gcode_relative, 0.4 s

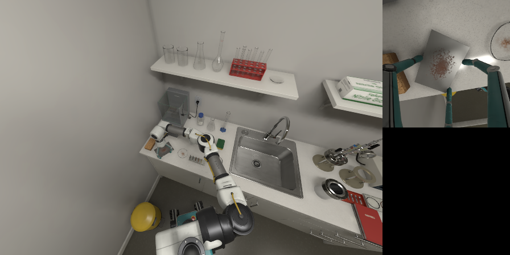R 609 85 13, 0 0 -100, -97 -23 0, 113, tips 0 -76 199, 46 28 201, -47 38 201. Base. Head -14 53. Camera 57 -22 1041, 58 -15 -80, -25 -97 0

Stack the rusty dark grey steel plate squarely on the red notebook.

G91 G1 X-15.8 Y10.1 Z-0.5 A0.0 B0.1 C-15.2 S124.9
M100 (thumb) 0.0 -12.7 -1.0
M100 (index) 15.0 8.2 -1.4
M100 (middle) -18.6 6.9 -0.8
